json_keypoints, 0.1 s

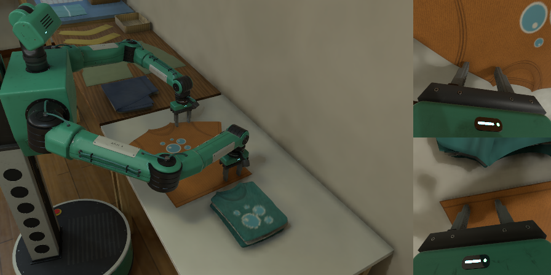R 724 -264 14, 0 0 -100, -96 -28 0, 56. L 607 137 24, 0 -1 -100, -95 -30 0, 56. Base. Camera 284 -1257 1045, 24 75 -61, 96 -28 4
{"right": {"points": [724.0, -264.4, 134.3, 759.8, -253.6, 14.2, 687.2, -274.6, 14.5]}, "left": {"points": [607.0, 138.0, 143.8, 570.5, 126.0, 24.0, 643.1, 148.5, 23.7]}, "base": [0.0, 0.0, 0.000]}

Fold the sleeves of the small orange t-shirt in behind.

{"right": {"points": [724.2, -264.9, 130.6, 759.6, -254.3, 10.3, 687.0, -275.3, 10.9]}, "left": {"points": [607.3, 137.9, 143.3, 570.8, 125.9, 23.5, 643.4, 148.5, 23.2]}}
